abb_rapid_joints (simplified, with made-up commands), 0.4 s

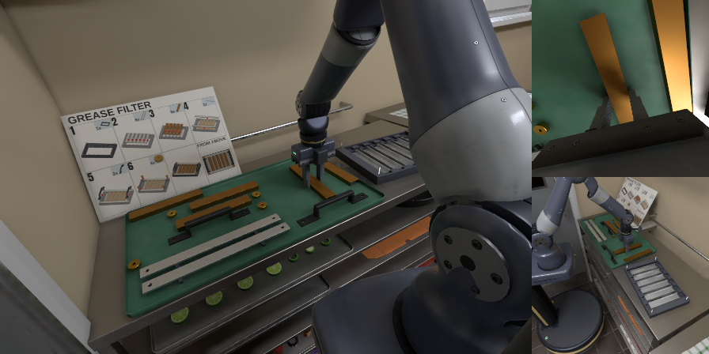R joints -6 44 89 0 46 -8, 514 47 20, 0 0 -100, 25 -97 0, 32. Torso joints 532. Base. Camera -65 244 417, 85 -9 -52, -17 -98 -10
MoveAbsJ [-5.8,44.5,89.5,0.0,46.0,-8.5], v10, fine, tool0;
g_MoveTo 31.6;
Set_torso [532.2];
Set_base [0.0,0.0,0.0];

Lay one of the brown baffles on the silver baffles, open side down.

MoveAbsJ [-5.1,42.0,89.0,0.0,48.9,-9.2], v30, fine, tool0;
g_MoveTo 19.0;
Set_base [0.0,0.3,0.0];
